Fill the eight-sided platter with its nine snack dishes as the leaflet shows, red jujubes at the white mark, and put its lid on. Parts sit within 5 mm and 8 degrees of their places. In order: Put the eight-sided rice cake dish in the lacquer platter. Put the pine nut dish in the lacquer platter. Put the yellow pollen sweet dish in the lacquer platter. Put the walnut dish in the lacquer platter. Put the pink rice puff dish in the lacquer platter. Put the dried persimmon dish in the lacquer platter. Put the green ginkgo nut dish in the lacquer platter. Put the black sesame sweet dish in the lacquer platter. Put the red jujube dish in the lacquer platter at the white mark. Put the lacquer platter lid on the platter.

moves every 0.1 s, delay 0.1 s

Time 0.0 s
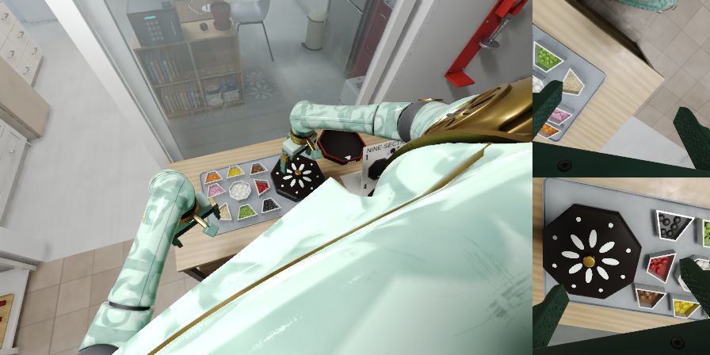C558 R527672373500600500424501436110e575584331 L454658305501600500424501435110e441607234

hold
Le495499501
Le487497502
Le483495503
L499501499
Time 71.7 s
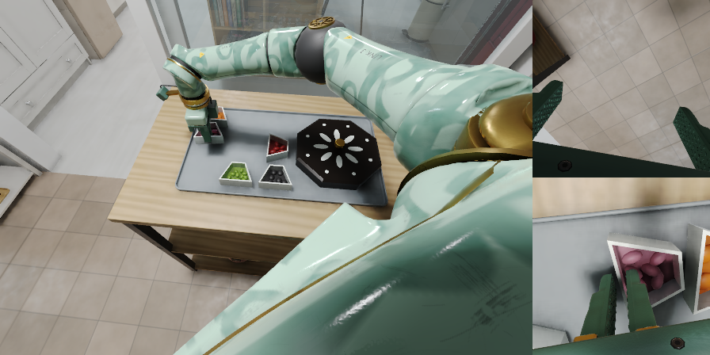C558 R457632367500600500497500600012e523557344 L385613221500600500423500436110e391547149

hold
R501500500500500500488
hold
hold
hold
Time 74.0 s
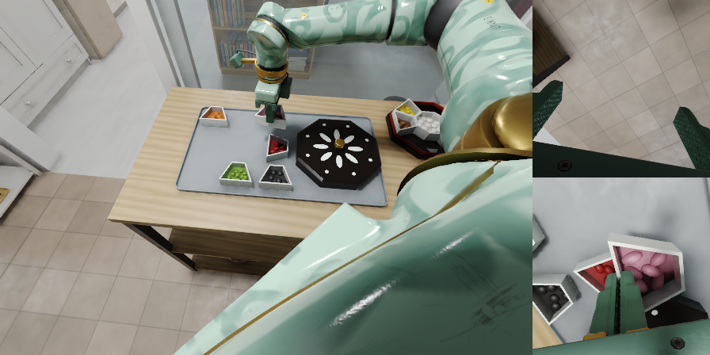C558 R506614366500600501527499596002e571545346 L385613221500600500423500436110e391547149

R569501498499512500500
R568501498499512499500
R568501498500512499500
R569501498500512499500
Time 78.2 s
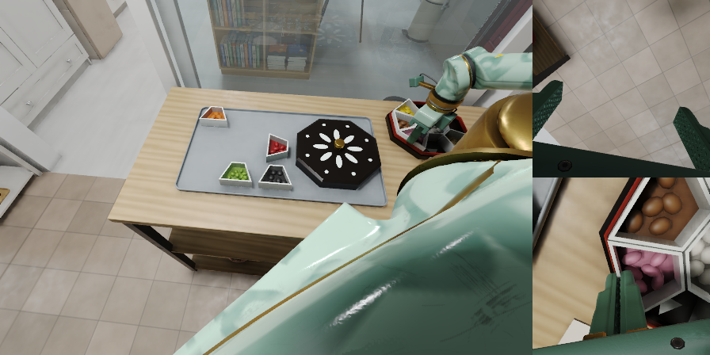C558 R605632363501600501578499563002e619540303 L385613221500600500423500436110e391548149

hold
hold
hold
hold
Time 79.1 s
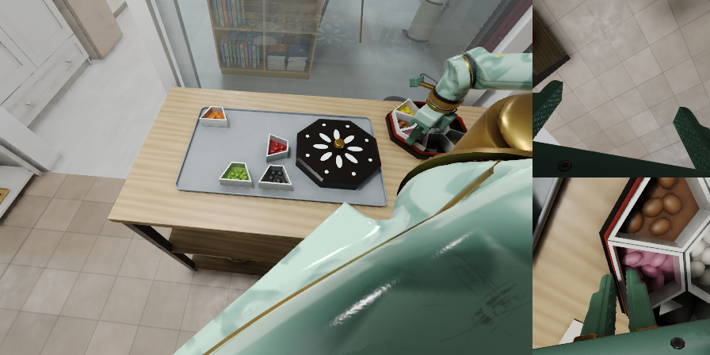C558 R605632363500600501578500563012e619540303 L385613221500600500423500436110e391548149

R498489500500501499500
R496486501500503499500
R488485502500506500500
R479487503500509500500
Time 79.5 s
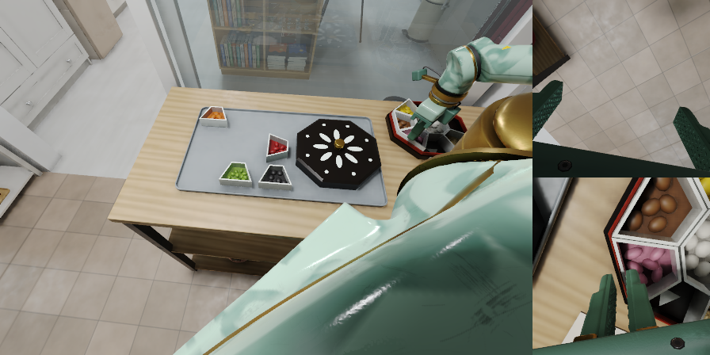C558 R604627363500600501580499560012e619539301 L385613221500600500423500436110e391548149

R468492504500514500500
R459497505500519500500e493506516
R449499507500524500500e490508521
R442500509500527500500
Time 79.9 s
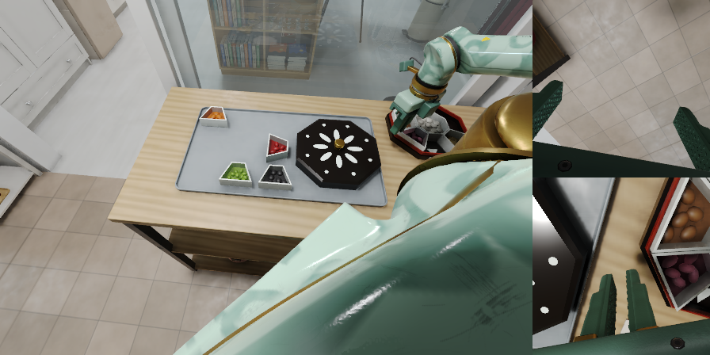C558 R591624365500600501590499544012e618539305 L385613221500600500423500436110e391548149

R438501509500528500500
R437501508500529500500
R437500508500530500500
R436500509500530500500
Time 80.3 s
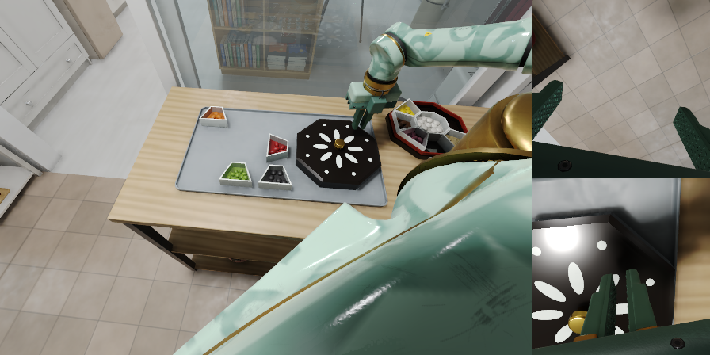C558 R561624369501600500600499498012e609541319 L385613221500600500423500436110e391548149

R436501509500530500500
R436501509500530501500
R437500509501530501500e454501532
R437500508501530500500
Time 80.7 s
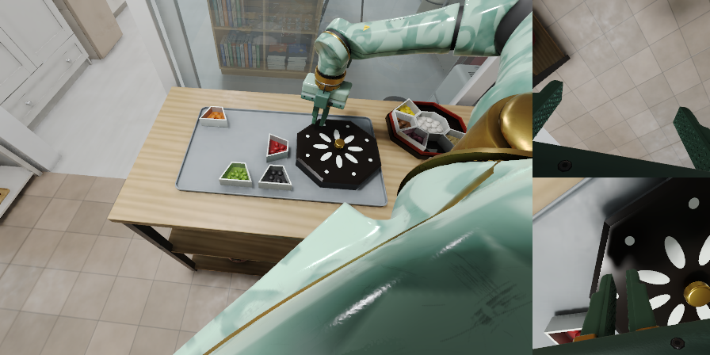C558 R533624374501600500589499455012e592542335 L385613221500600500423500436110e391548149

R436500509501530500500
R436501508500530500500
R437500508500530501500
R437500509500529501500
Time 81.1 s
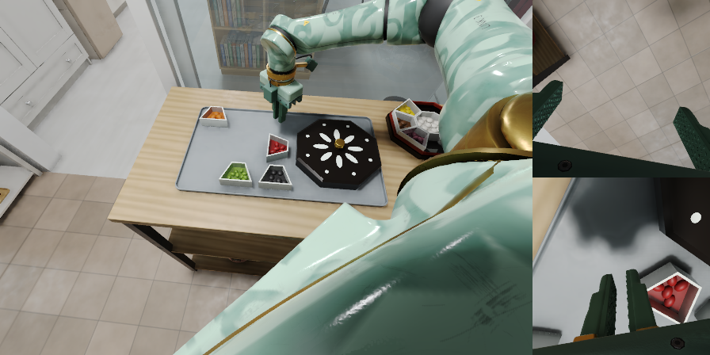C558 R506624377501600500561499421012e569544347 L385613221500600500423500436110e391547149

R436500509500529500500
R437501509501529500500
R442502508501527500500
R448503508501525501500
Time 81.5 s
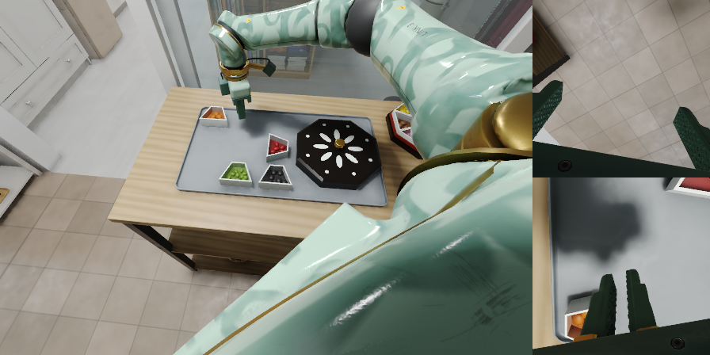C558 R478624381501600499522499402012e543548349 L385613221500600500423500436110e391547149

R458505507501521501500
R467505506501516500500
R478505504501510500500
R488504503501506501500
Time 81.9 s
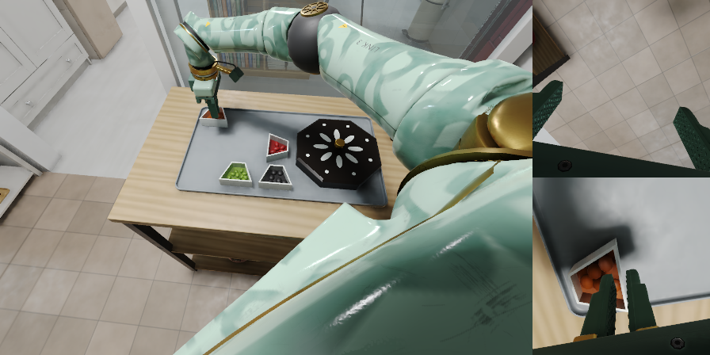C558 R461625383501600499494499400012e520552344 L385613221500600500423500436110e391547149

R496502502
hold
hold
hold
hold
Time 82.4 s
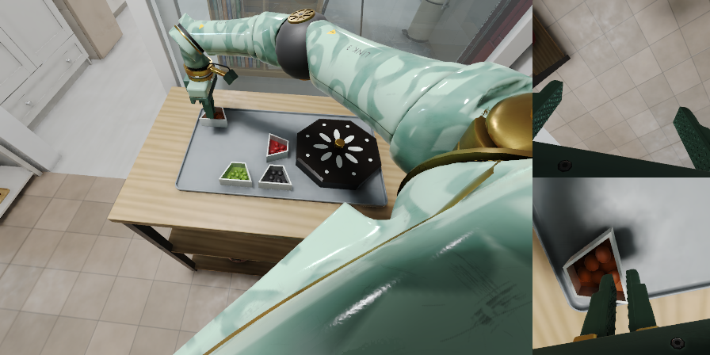C558 R459626384500600500490500400012e515553342 L385613221500600500423500436110e391547149

R501505501
R501509501500500499500
R501513500
R501514500501500500500
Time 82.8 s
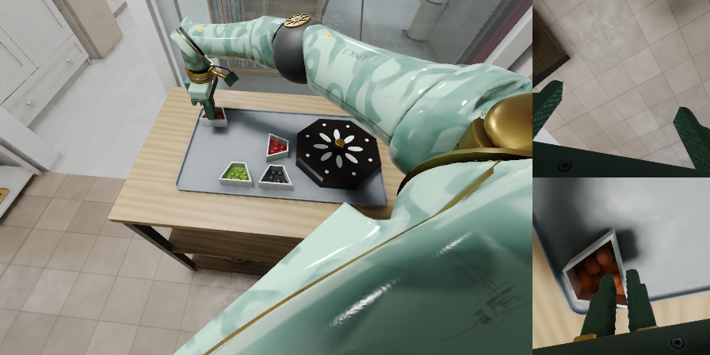C558 R459628384500600499490499401012e514554341 L385613221500600500423500436110e391547149

R501511500
R501506500
R500503500
hold
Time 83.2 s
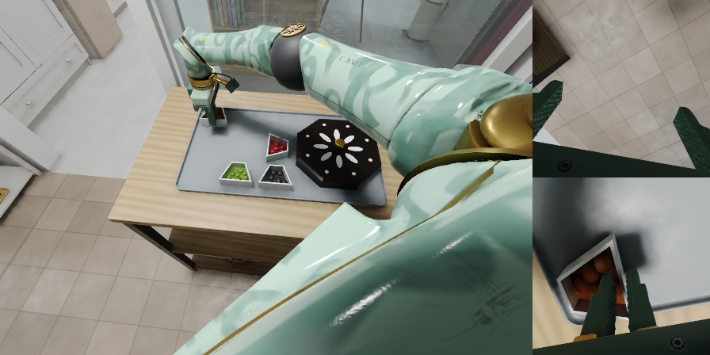C558 R459632384500600500490500401012e513557340 L385613221500600500423500436110e391547149

hold
R500500500500500500488
hold
hold
hold
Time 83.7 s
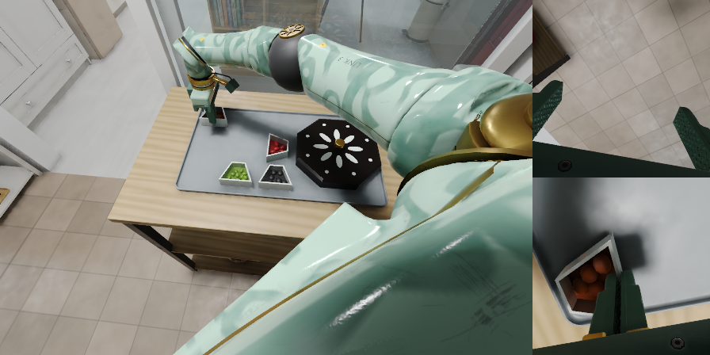C558 R459632384500600500490500401002e512557340 L385613221500600500423500436110e391547149

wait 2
R501496499
R501491499
R501485500
R501480500
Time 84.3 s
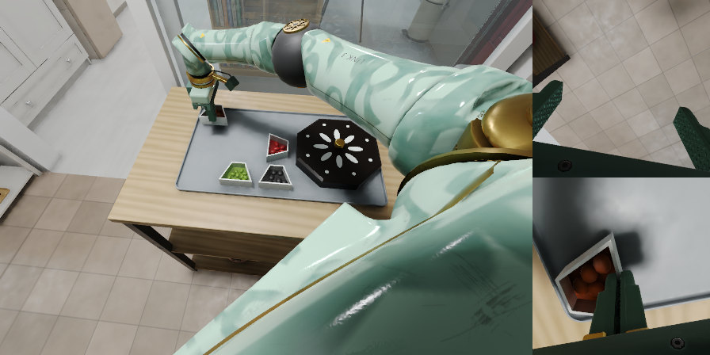C558 R459630384500600500490500400002e513556341 L385613221500600500423500436110e391547149

R500476500
R500475500
R500475499
R501478499
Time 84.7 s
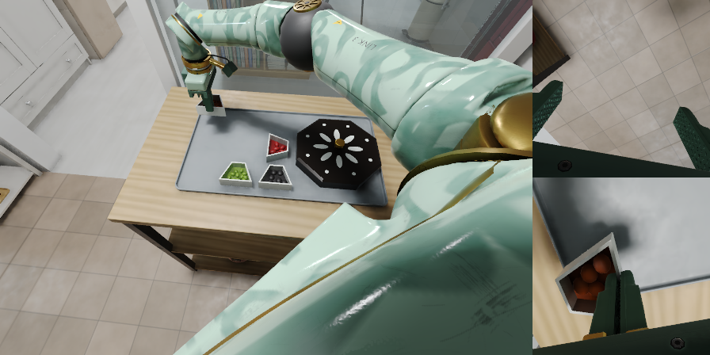C558 R459620384500600500490500400002e516550343 L385613221500600500423500436110e391547149

R501484500
R500489500
hold
R500498500
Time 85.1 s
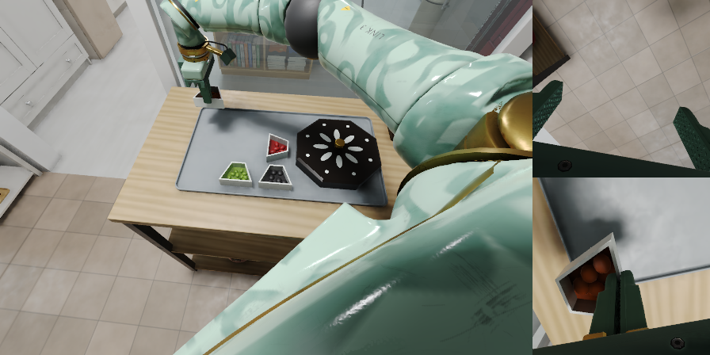C558 R459613384500600500490500400002e518546344 L385613221500600500423500436110e391547149

hold
hold
hold
B496496500
B489489500
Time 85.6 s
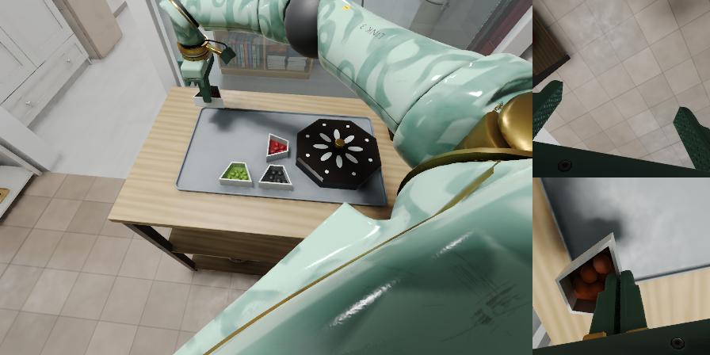C558 R459613385500600500490500401002e518546344 L385613221500600500423500436110e391547149

B481482500
B475475500
B469469500
B465466500
